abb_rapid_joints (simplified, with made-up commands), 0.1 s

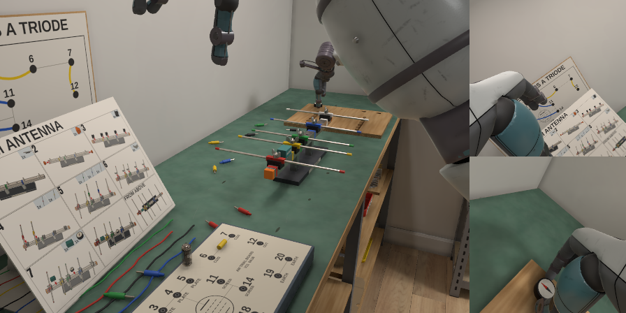R joints 72 53 -53 53 33 -71 79, 791 -756 35, 1 0 -100, 25 -97 1, 20, tips 21 30 153, 22 86 155, 9 54 93. L joints 34 58 28 114 69 -78 1, 625 548 452, 42 -7 -91, -89 16 -42, 119, tips 21 14 152, 30 -130 154, 6 -130 154. Torso joints 510. Base. Camera 286 1056 498, 42 -83 -37, -89 -45 0
T_ROB_R: MoveAbsJ [72.1,52.9,-53.5,53.3,32.7,-71.4,79.1], v10, fine, tool0;
T_ROB_R: g_MoveTo 20.0;
T_ROB_R: Set_thumb [21.3,29.7,153.4];
T_ROB_R: Set_index [22.5,85.9,154.7];
T_ROB_R: Set_middle [8.7,54.4,92.7];
T_ROB_L: MoveAbsJ [33.5,57.8,27.8,114.4,69.0,-78.0,0.8], v10, fine, tool0;
T_ROB_L: g_MoveTo 119.0;
T_ROB_L: Set_thumb [21.4,13.6,151.9];
T_ROB_L: Set_index [29.9,-129.6,153.6];
T_ROB_L: Set_middle [5.8,-130.1,154.5];
Set_torso [509.7];
Set_base [0.0,0.0,0.0];

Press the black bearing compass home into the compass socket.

T_ROB_R: MoveAbsJ [72.1,52.9,-53.6,53.2,32.5,-71.3,79.2], v10, fine, tool0;
T_ROB_R: g_MoveTo 3.0;
T_ROB_R: Set_thumb [22.3,39.7,151.4];
T_ROB_R: Set_index [24.0,74.7,152.6];
T_ROB_R: Set_middle [8.7,53.4,88.7];
T_ROB_L: MoveAbsJ [33.6,57.9,27.7,114.4,69.0,-78.0,0.8], v10, fine, tool0;
T_ROB_L: Set_thumb [21.4,13.5,151.9];
